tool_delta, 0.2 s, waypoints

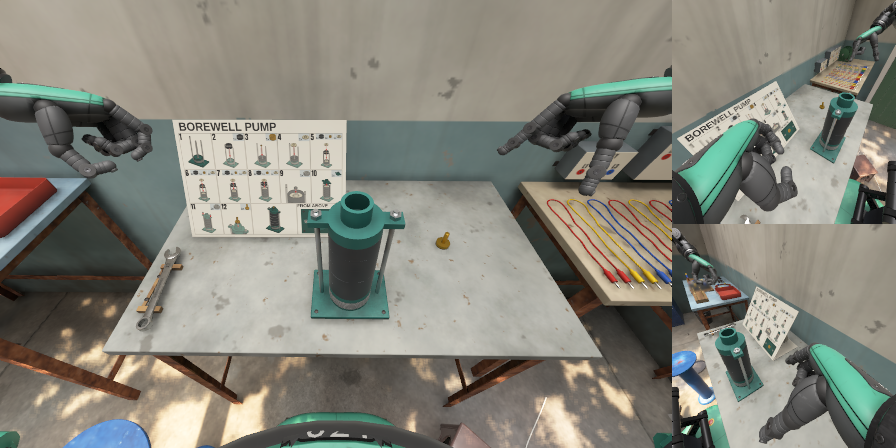R 288 208 307, -45 84 -30, -57 -1 82, 70, tips 15 -12 123, 16 101 125, 7 44 74, -10 41 66, -21 39 60. L -292 216 307, 45 84 -32, -57 0 -82, 10, tips 18 -29 106, 18 -65 108, 6 -43 75, -10 -40 66, -21 -39 60. Base. Head 0 45. Camera 553, 0 73 68, 100 0 0

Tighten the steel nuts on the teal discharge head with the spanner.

R496502499500500499499t500500500i500504498m500500500r500500500l500500500 L499496501499500500499t500499501i500502499m500500500r500501499l500500499 B557476500
